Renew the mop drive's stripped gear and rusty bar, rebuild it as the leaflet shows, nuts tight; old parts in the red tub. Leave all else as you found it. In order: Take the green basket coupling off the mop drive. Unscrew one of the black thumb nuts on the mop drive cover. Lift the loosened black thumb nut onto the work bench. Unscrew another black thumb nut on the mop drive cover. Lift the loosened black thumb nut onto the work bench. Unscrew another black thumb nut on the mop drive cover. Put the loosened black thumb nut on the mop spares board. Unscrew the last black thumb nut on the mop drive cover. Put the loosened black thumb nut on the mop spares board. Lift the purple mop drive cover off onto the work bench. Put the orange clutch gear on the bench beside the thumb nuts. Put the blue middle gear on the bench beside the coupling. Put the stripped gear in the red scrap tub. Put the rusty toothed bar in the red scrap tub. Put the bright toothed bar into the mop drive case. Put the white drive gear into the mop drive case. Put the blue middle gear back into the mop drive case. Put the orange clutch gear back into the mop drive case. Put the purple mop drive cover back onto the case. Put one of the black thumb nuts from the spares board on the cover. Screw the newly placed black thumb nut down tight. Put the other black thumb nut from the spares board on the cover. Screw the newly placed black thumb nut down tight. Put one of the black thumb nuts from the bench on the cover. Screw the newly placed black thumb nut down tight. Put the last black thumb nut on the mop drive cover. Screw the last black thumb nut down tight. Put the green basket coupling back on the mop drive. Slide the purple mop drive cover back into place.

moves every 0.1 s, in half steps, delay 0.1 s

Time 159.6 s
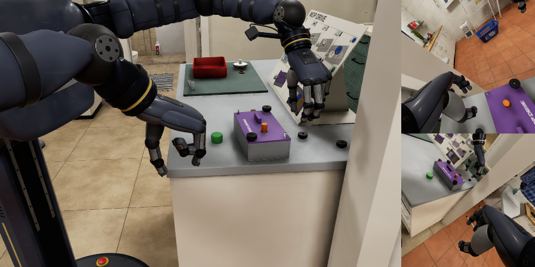C526 R486568358500600500590500543027t515517624i515575625m506543574r490541566l479539559e412517286 L547572415501600501487500599040t515481624i524425625m506425625r490460566l478461560e501518503

L402504482500586502500e507518487
L400508480500578502500e510512479
L420514485500558502500e507514485
L445518491500536504500e507512485
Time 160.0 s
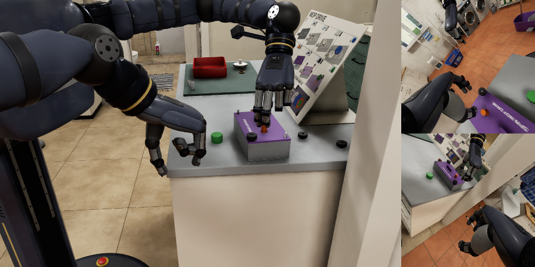C526 R486568358500600500590500543027t515517624i515575625m506543574r490541566l479539559e412517286 L527573411501600500542500591040t515481624i524425625m506425625r490460566l478461560e502522501

L471518494500518504500
L488516499500508502500
L496512500
hold
